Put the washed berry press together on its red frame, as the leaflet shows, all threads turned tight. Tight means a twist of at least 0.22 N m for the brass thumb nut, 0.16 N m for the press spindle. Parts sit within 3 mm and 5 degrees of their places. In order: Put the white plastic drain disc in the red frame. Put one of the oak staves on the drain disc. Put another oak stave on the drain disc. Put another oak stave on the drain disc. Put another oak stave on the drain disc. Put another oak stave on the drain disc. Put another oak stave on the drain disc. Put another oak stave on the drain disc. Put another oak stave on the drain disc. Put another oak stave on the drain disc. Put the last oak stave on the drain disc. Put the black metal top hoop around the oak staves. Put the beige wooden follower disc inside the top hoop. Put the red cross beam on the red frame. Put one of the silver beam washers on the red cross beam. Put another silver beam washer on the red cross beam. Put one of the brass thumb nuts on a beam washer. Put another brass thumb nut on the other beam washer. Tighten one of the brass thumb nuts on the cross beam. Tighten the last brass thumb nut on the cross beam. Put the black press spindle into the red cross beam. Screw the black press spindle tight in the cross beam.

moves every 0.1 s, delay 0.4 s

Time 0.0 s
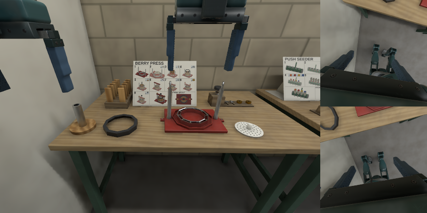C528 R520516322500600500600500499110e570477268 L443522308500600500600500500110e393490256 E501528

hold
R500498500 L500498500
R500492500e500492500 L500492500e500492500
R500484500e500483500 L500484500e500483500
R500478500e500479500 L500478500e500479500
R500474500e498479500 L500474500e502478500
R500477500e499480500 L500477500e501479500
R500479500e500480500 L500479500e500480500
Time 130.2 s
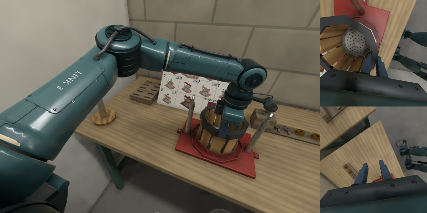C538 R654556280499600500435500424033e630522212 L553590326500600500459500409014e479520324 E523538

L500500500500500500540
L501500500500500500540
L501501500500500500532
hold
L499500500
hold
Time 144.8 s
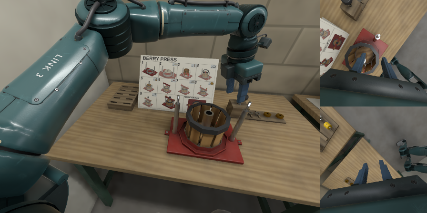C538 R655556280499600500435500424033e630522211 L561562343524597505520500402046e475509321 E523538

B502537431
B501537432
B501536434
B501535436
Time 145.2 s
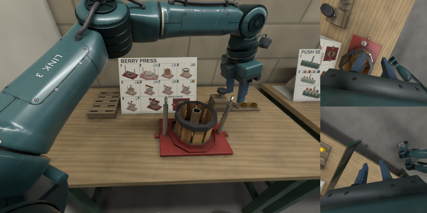C538 R655556280499600500435500424033e630522211 L561562343524597505520500402046e475509321 E523538

B501534439
B501532442
B501529447
B500526452
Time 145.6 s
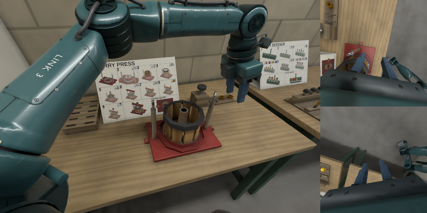C538 R655556280499600500435500424033e630522212 L561562343524597505520500402046e475509321 E523538

B500523457
B500521462
B500517468
B500513475
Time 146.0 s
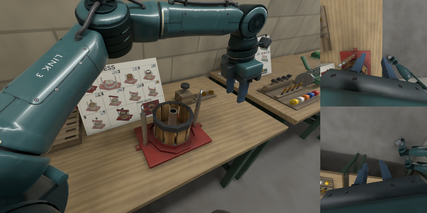C538 R655556280500600500435500424033e630522211 L561562343524597505520500402046e476509321 E523538

B500510482
B500506489
hold
hold
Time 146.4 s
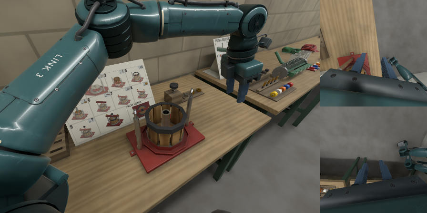C538 R655556280500600500435500424033e630522211 L561562343524597505520500402046e476509321 E523538

hold
hold
hold
L488499504501499499500
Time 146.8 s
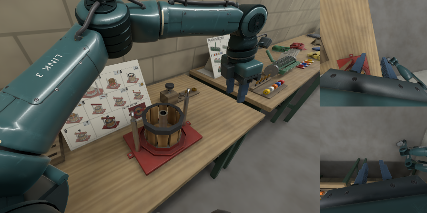C538 R655556280500600500435500424033e630522211 L561562343524597505520500402046e476509321 E523538

L475498508501498499500
L461497513501498498500
L451497516502497497500e446493507
L444496518503496497500e441493503
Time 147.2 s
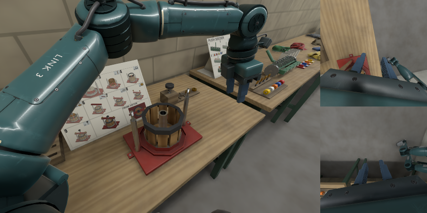C538 R655556280499600500435500424033e630522211 L561562343524597505520500402046e475509321 E523538

L442496517502496497500e440499500
L442497518502496497500e442504497
L442496519503496497500e444506493
L442496519503497497500e446509490
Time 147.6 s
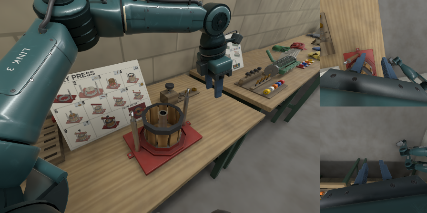C538 R655556280499600500435500424033e630522211 L542561349528596510524503403046e457507325 E523538

L442496518502496497500e450511487
L442496519502496498500e453514484
L442496519503496498500e456516482
L442497519503496497500e459517480
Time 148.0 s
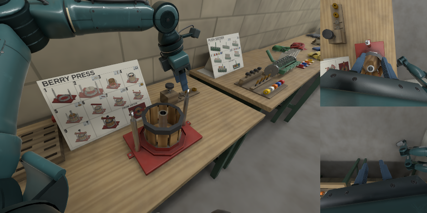C538 R655556280499600500435500424033e630522211 L516559357532593516530505405046e431508323 E523538

L442496519503496497500
L442496518503496498500
L442495518503496498500
L442496519503496498500
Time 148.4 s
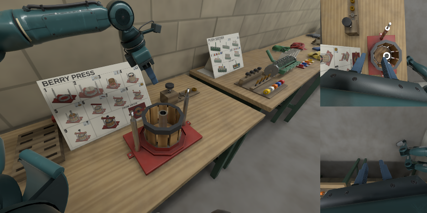C538 R655556280499600500435500424033e630522211 L490557366535591521536508407046e409514316 E523538

L442496519503496497500
L442496519504496497500e483512482
L442496519504496498500
L443495519503496498500
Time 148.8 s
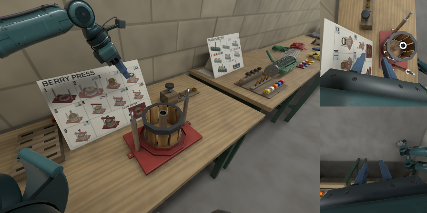C538 R655556280499600500435500424033e630522212 L463555374538588528542510410046e394523307 E523538

L442496519503496498500
L442496519504496497500
L442498519504496497500
L444505518503496498500
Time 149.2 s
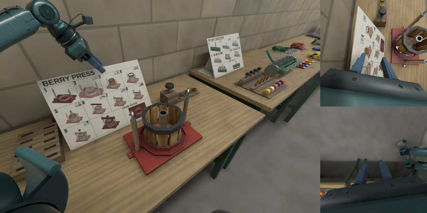C538 R655556280499600500435500424033e630522212 L437553382540585535548513413046e386529299 E523538

L448515518503496498500
L458532515503496499500
L469547511503497500500
L479556508502498500500
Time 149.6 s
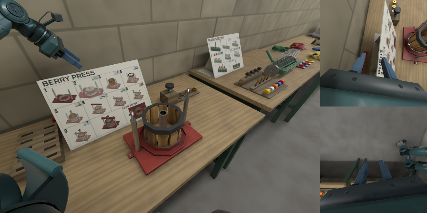C538 R655556280499600500435500424033e630522212 L411552390541581541553515417046e384532297 E523538

L486560506e501507501
L491561504501499499500e502505504
L493559503
L494557502
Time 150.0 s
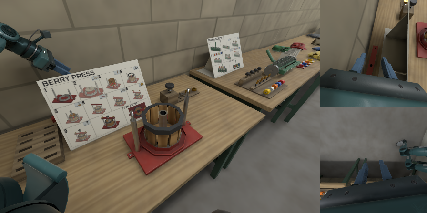C538 R655556280499600500435500424033e630522212 L394568395541579546557517420046e384535297 E523538

L496551502
Re500500500 L498538502500499500500e507514509
L499524501e505512505
L499512500e502507502
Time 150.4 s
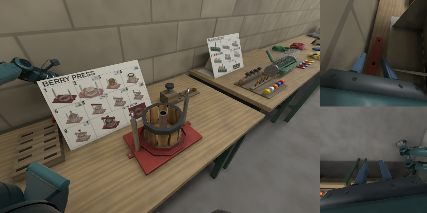C538 R655556280500600500435500424033e630522212 L390595397541578547558518420046e385538299 E523538

L500503500e501501500
L501500500e500499499
hold
hold
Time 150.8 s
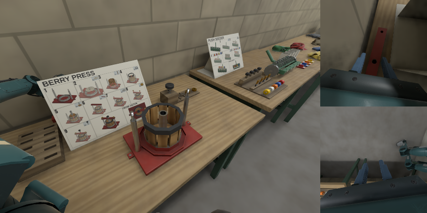C538 R655556280499600500435500424033e630522211 L389610397541578547558517421046e388544303 E523538

hold
hold
L500507500500501500500
L501515500500502500500
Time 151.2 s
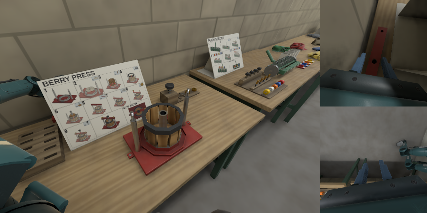C538 R655556280499600500435500424033e630522211 L389611397541578547558518421046e388544303 E523538

L502520500e505514505
L500521500500501500500
L499518500
L500512500
L500506500
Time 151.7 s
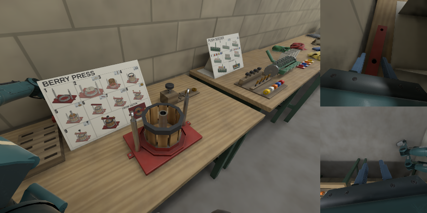C538 R655556280499600500435500424033e630522211 L389614397541578547557518420046e389546305 E523538

L500502500
hold
hold
L499499499
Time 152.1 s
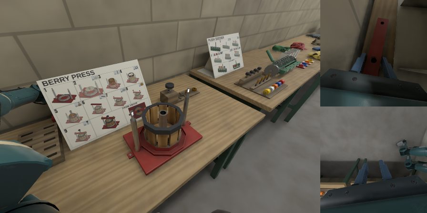C538 R655556280499600500435500424033e630522211 L389621397542578546556517419046e392551307 E523538

L499498499500501500500
hold
hold
hold
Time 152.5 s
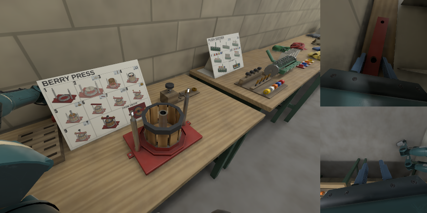C538 R655556280499600500435500424033e630522212 L389622397542578546556517419046e392551307 E523538

L500500500500500500479
hold
hold
hold
hold
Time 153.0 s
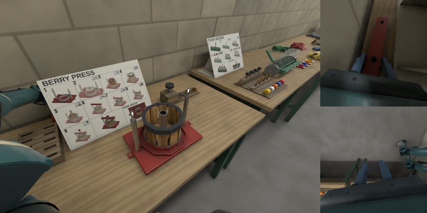C538 R655556280499600500435500424033e630522212 L389621397542578546556517419046e392551307 E523538

hold
L500498500
L499489500e494496492
L499476500e489493489
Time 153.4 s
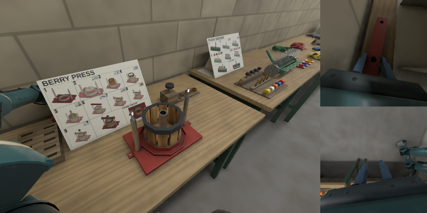C538 R655556280499600500435500424033e630522211 L389621397543578545556517419040e392551307 E523538

L500461500e487484487
L501448501e486481486
L501440498
L502443497
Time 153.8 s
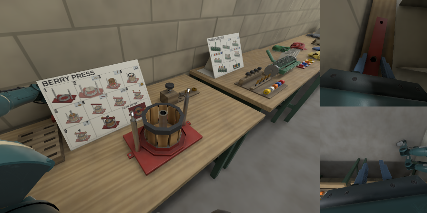C538 R655556280500600500435500424033e630522211 L389620396542579544555517418037e391551306 E523538

L504445498
L505448498
L504448499
L505451499
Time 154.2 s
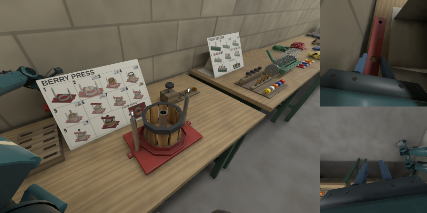C538 R655555280500600500435500424033e630522211 L389599396541580545556517419038e386544300 E523538

L504461499
L504472499
L503483499501501499500
hold
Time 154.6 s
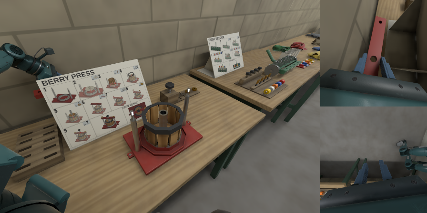C538 R655555280500600500435500424033e630522211 L390579395541579545556517419038e384540297 E523538

hold
hold
hold
hold
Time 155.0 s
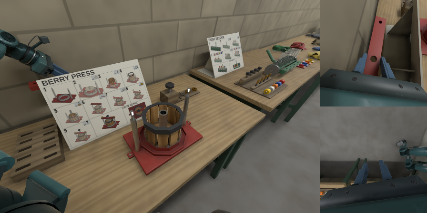C538 R655555280500600500435500424033e630522211 L391570395542579545556517419038e385538298 E523538

L501494499
L501493498
hold
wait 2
L503483497
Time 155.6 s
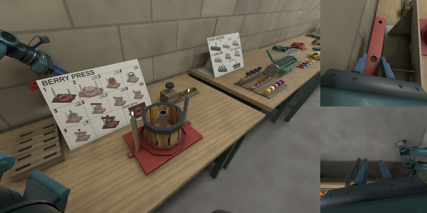C538 R655555280500600500435500424033e630522211 L391570395542579545556517419038e385538298 E523538

L507470495500500500500
L514459492
L521456490
L525456488500500498500
L529461486
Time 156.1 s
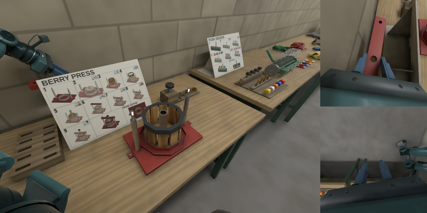C538 R655555280500600500435500424033e630522211 L392568395542579545556516419038e385538298 E523538

L536475483500501498500
L542489481
L545495480499501499500
L545495480499501498500
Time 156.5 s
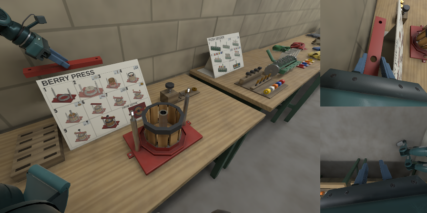C538 R655555280500600500435500424033e630522211 L400552392542580544556515419038e385536298 E523538

L545495480499500498500
L544496480499500498500
L544497480499501498500e501497500
L544499480499501499500e502496502
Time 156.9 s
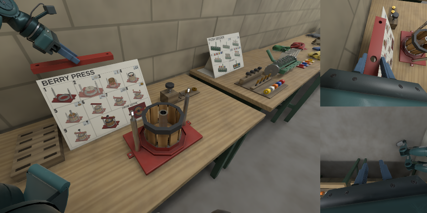C538 R655555280500600500435500424033e630522211 L418547384543580543557513419038e383536295 E523538

L544500481499500499500e503497504
L544501481499500498500
L544501481499501498500
L544501480499501498500
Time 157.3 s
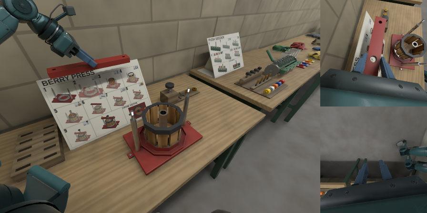C538 R655556280500600500435500424033e630522211 L437547376544580541557510418038e382537294 E523538

L544501481
L543501481499500498500
L543501481
L543501481499501499500e517492519
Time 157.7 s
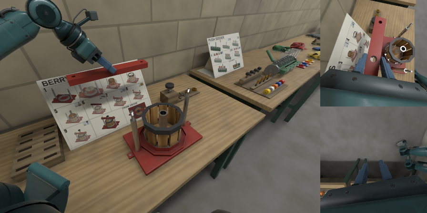C538 R655556280500600500435500424033e630522211 L457550368545580539557507418038e384536297 E523538

L544500480499501498500e519490519
L543501481499500498500e522491520
L541502481e523493520
L537504483499501498500e524494518
